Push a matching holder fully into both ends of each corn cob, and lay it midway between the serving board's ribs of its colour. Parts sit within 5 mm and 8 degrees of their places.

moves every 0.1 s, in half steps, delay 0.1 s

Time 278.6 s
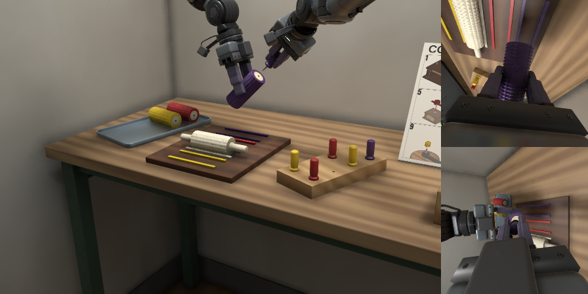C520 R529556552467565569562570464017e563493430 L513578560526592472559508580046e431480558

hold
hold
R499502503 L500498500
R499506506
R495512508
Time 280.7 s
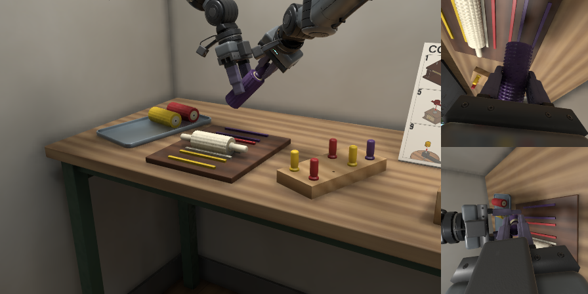C520 R523564557468564570562570464017e559494436 L512578560526592471558510581046e431480558

R501498502
hold
hold
hold
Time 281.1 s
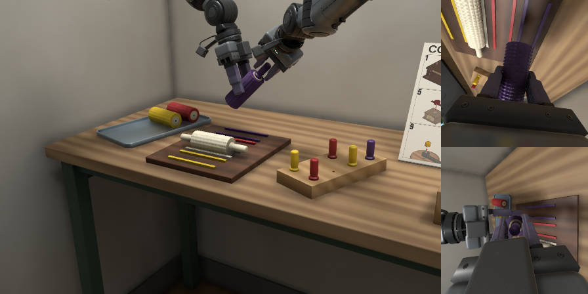C520 R523563557468564570562570464032e559494437 L512578560526592471558509581046e431480558

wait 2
R508490495
R518480488
R530470480e524496470
R539464475499500498500 L501498502500498500500
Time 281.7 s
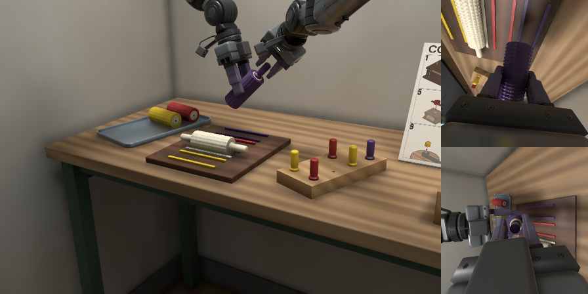C520 R526560555468564570562570464032e562494432 L512578560526592471558510581046e431480558

R545486466495502492500 L501498502500496500500
R548514459490504485500 L500500500497488502500
R557534448485504481500 L498502501490462507500
R570546435482506476500 L499504503485438510500
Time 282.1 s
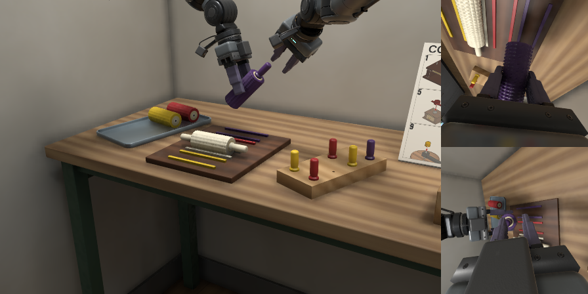C520 R538561545476572565567561458032e566491425 L512578560528592472545514588046e430481556

R576550429480508473500 L498504501479420511500
R575548428479506471500 L498504501474408512500
R577548431479506471500 L499504503469406511500
R577548428479508471500 L499506503466406510500
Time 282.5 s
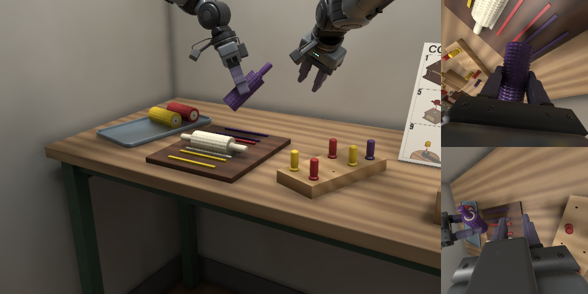C520 R556571529496584554576538447032e570489418 L512579560538589476480534592046e427483545

R577548428479508471500e521492484 L498506504463406510500
R576548429479506471500 L497504502461406509500
R575550432481506472500 L498504504459408507500
R567552437482506476500 L498504504456410505500
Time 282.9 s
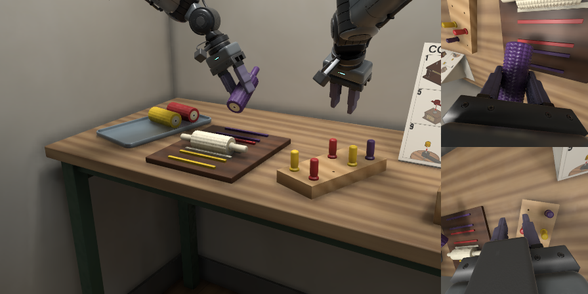C520 R571581515515590542578515440032e574487415 L511580561547586480430550550046e427486533

R549546454486504483500 L498504504453412504500
R530532476492504488500 L501504504452412503500
R512518490 L499504503451414501500
L497504502448416501500
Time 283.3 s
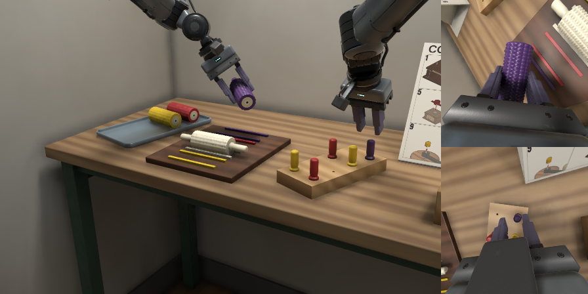C520 R580590507527590533577501437032e574488417 L511581562557581485419553475046e432488520

L498504504447420499500
L499504503451428498500
L498502501466450499500
L500500500480474499500
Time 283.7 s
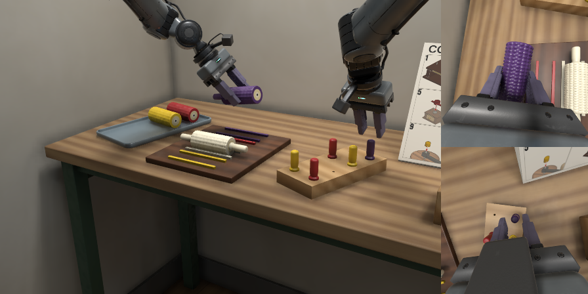C520 R580590506527590533577500436032e574488417 L511582562565576490450532419046e438490512

L499500503490490499500
L499500503
hold
hold
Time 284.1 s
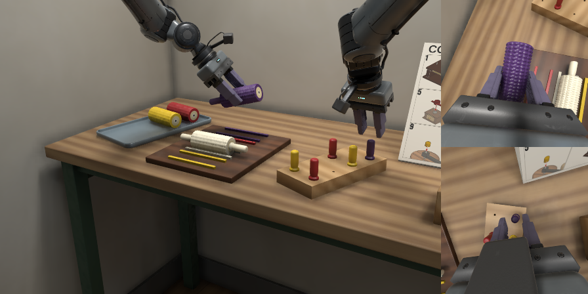C520 R580590506527590533577500436032e574488417 L510583563566575490457527414046e439491513

R500508500
R501520502
R504534507499500498500
R505544508
